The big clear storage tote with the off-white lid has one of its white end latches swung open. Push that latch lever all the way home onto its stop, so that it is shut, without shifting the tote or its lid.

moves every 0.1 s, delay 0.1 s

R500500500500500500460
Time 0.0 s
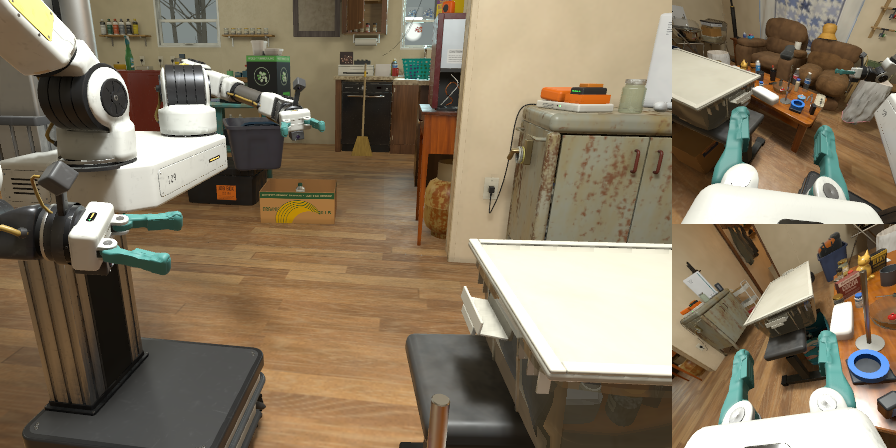C518 R452547376598514517514524404072e388467392 L480533516530513406405510471072e395506598

R506503505500500501460
R515508513499501501460
R525514522498502502500
R534519529497502504460
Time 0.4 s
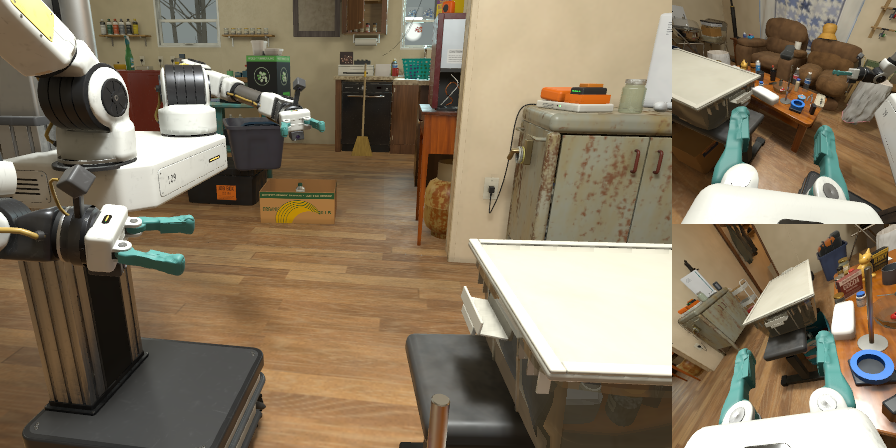C518 R456550379598515516513523404058e389467391 L480533516530513406405510471072e396506598

R533518528497502504460
R524514521497501503468
R516510515498501502500
R514508513499501502500e519503498
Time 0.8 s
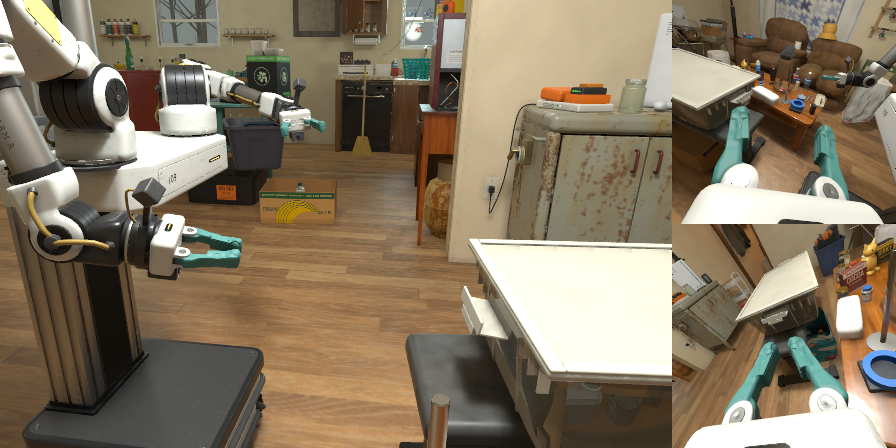C518 R468556389597520514510520402000e394471388 L480533516530513406405509471072e396506598

R514509513500501502500e543497504
R515509513499501502500e573494517
R524512517497502503500e589498530
R534516524496502503500e587507538
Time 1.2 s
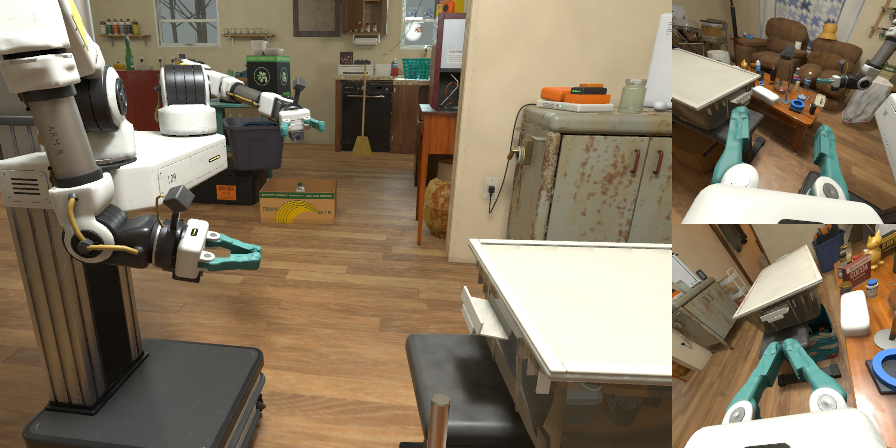C518 R474561395597522512508519402000e411471390 L480533516530513406405510471072e395506598

R539521529496503504500e573514541
R541524531496503504500e559517542
R543525531496503504500e547518541
R543525531496503504500e538517539
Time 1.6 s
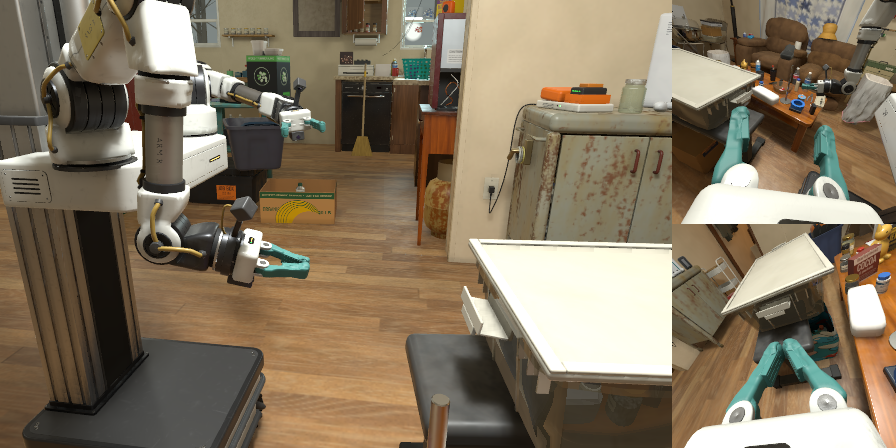C518 R493571408596528508504514401000e446478409 L480533516530513406405509471072e396506598

R543525529496503504500e531517537
R544525529496503505500e527519539 L499499500
R545526527496503505500e524520542
R545526525496504505500e522523547
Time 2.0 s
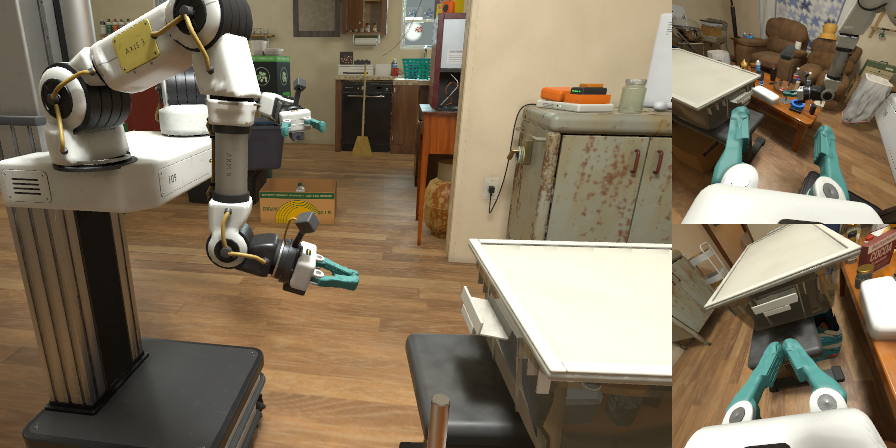C518 R512582419594534503501508400000e458486425 L480533516530513406405509471072e395506598

R546527522496504504500e518525549
R546527520496503504500e514530549
R543525516497503504500e509531544
R538521511497503504500e505529536
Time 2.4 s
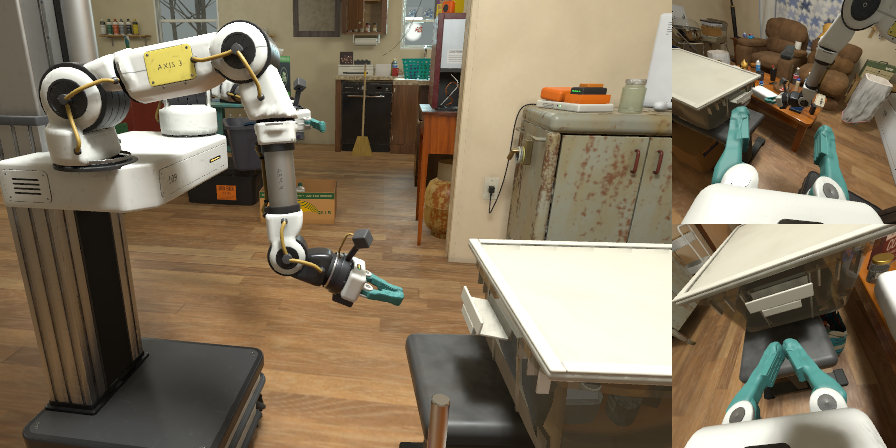C518 R531593427592539498497503400000e464498444 L480533516530513406405509471072e395506598

R529517505e502527527
R522512502499502502500e501523518
R513507500e500514510
R505502500499501501500
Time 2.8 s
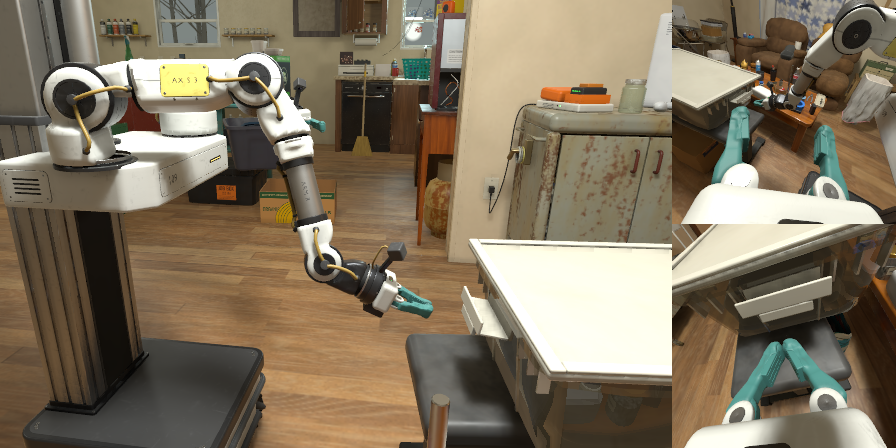C518 R541599429591542495495501400000e464508452 L480533516530513406405509471072e395506598

hold
R499499499500500500500
hold
hold
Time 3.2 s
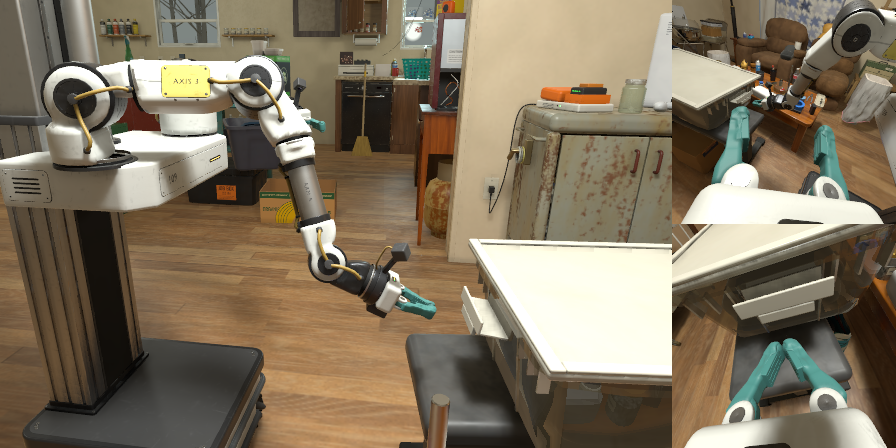C518 R541599429590543495494500400000e464508452 L480533516530513406405509471072e395506598

hold
hold
hold
R499499499
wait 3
R508506498e500512503
R518514495e499526503
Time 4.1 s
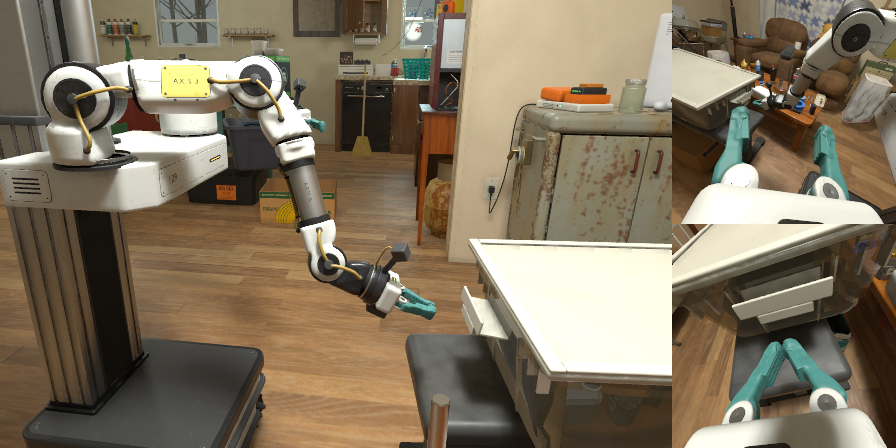C518 R541599429590542495494500400000e464508452 L480533516530513406405509471072e395506598

R528521494e498539500
R531523494e496545494
R529519495e495540488
R525510496e494530485
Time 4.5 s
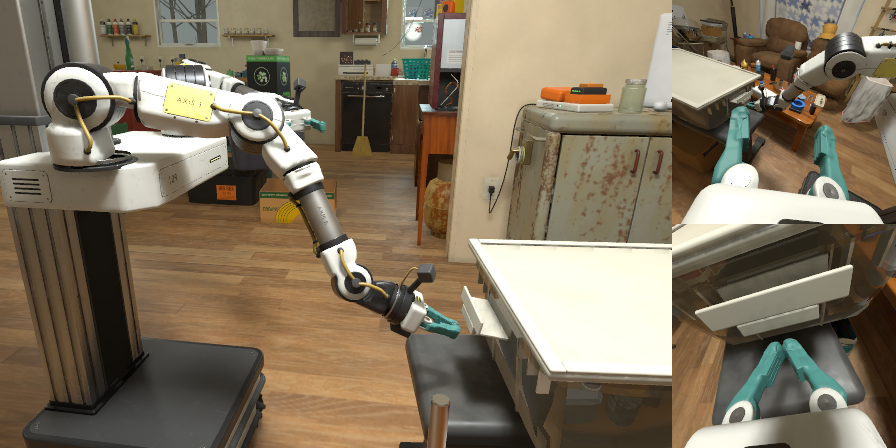C518 R554609426590543495495500400000e463526450 L480533516530513406405509471072e395506598

R519503498e496521487
R513497499e498511492
R504488499e502492501
R496479499e506475507
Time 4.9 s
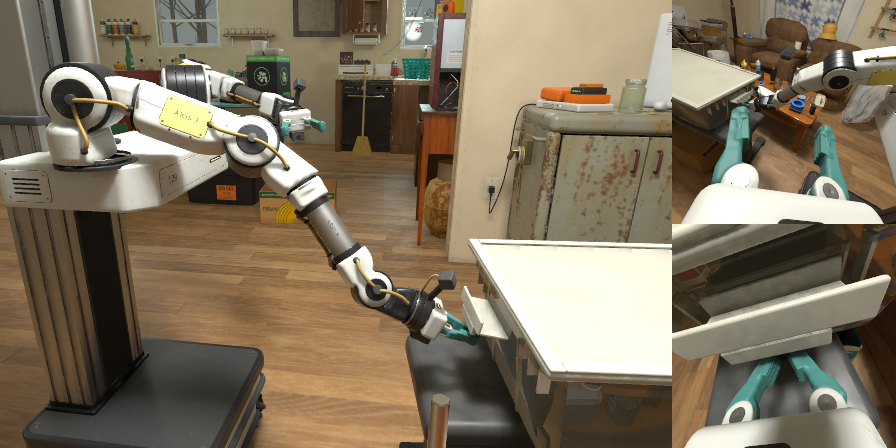C518 R560609426590543495494500400000e462530447 L480533516530513406405509471072e395506598

R493476500
R495475500
R498476500
R501477499
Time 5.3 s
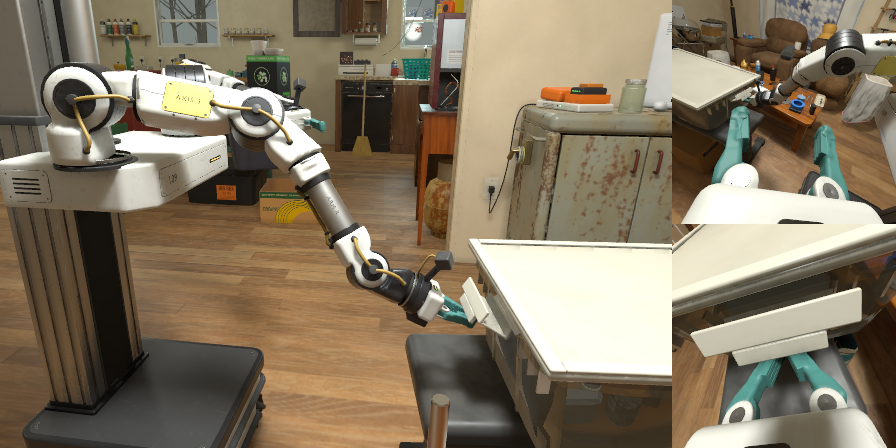C518 R558599426590543495494500400000e464518450 L480533516530512405405509471072e395506598

R504479499
R507480499
R509485499
R509491499
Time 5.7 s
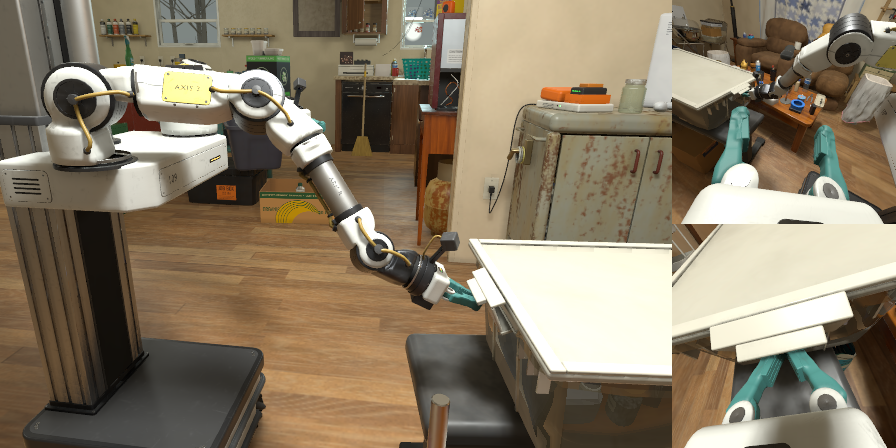C518 R560592426590542495494500400000e465514451 L480533516530513405405509471072e395506598

R508496499
R506498499
hold
hold
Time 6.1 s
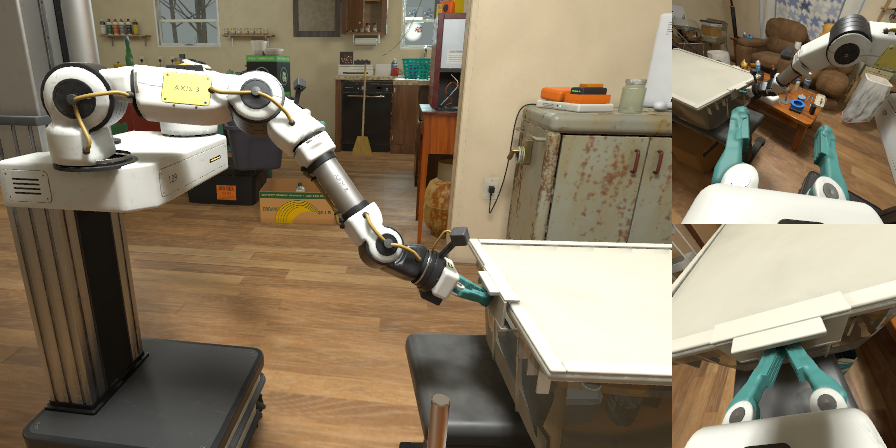C518 R563591426590543495494500400000e465514450 L480533516530513406405509471072e395506598

hold
R490498500500500500540
R479497501500500500540
R465495502500500499540
R456491502500500499540e496471514
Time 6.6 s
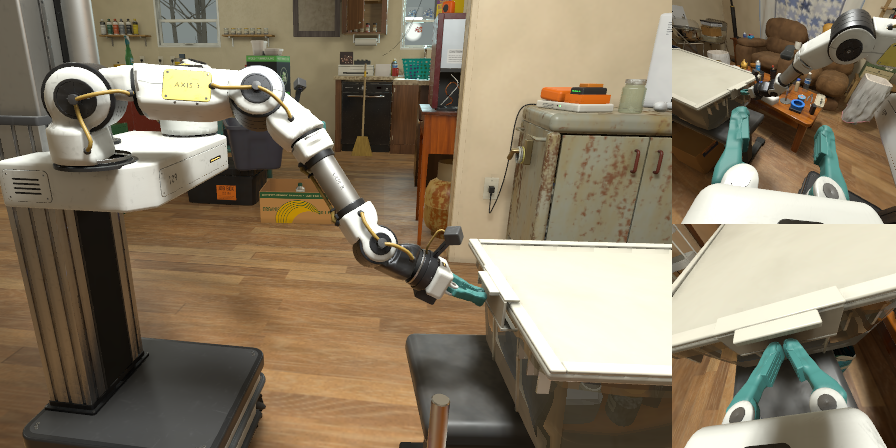C518 R558590426590543495494500400019e464508454 L480533516530513405405509471072e395506598

R452486502500500500540
R455482502
R463481502
R472483501
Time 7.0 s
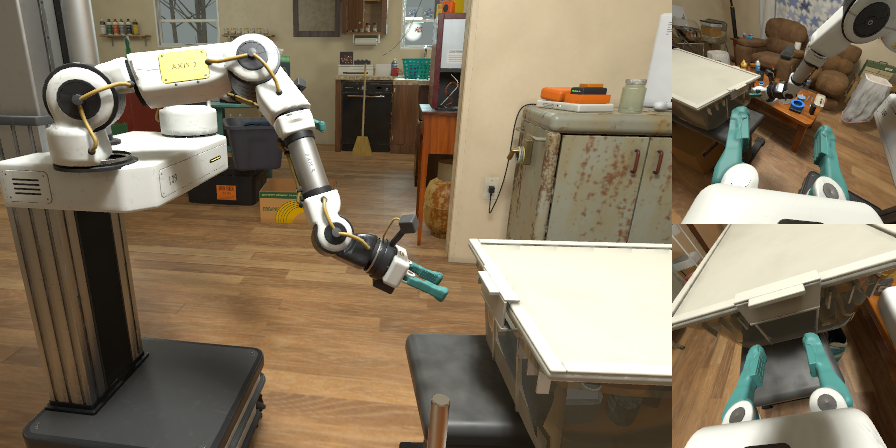C518 R539584427590543495494500400055e461495459 L480533516530512405405509471072e395506598

R485489500
R494495500
hold
hold
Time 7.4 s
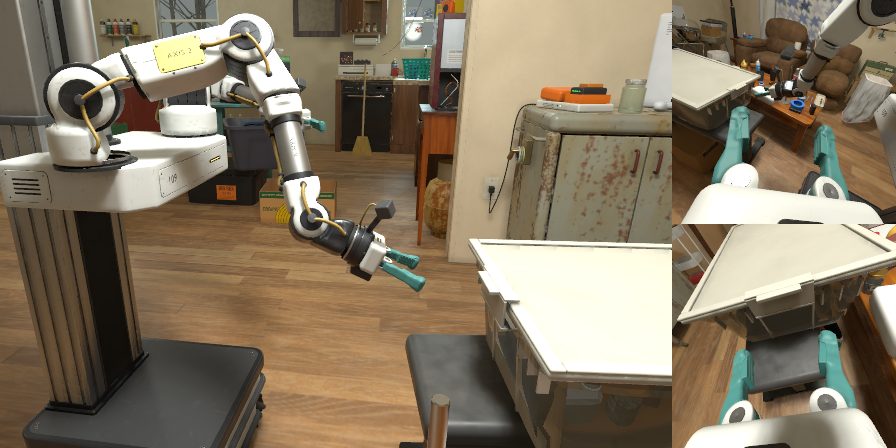C518 R534581427590543495495500400072e460492460 L480533516530513405405509471072e395506598

hold
hold
hold
hold
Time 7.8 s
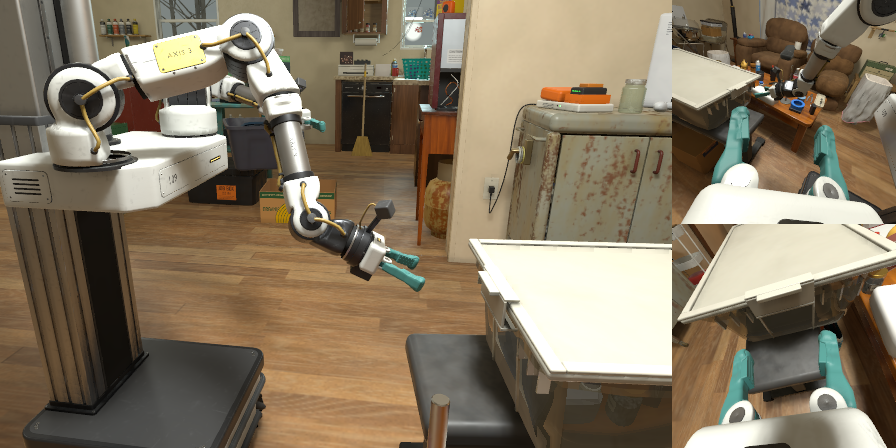C518 R533581427590543495495500400072e460492460 L480533516530513406405509471072e395506598

hold
hold
hold
hold
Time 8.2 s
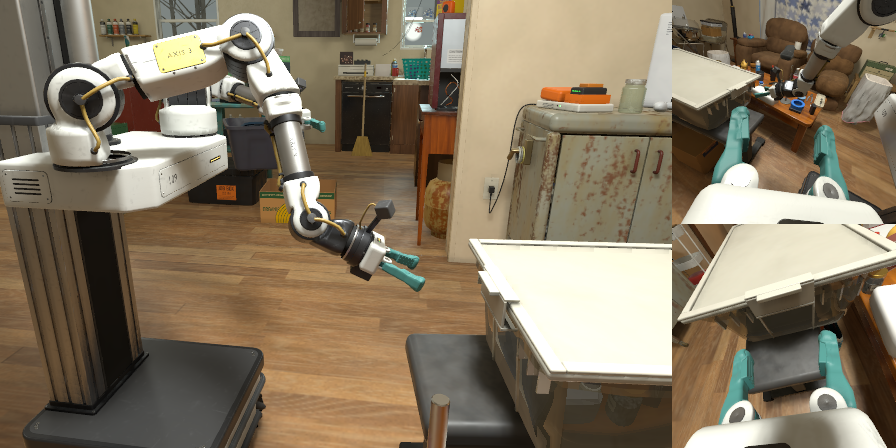C518 R533581427590543495495500400072e460492460 L480533516530513406405509471072e395506598

done
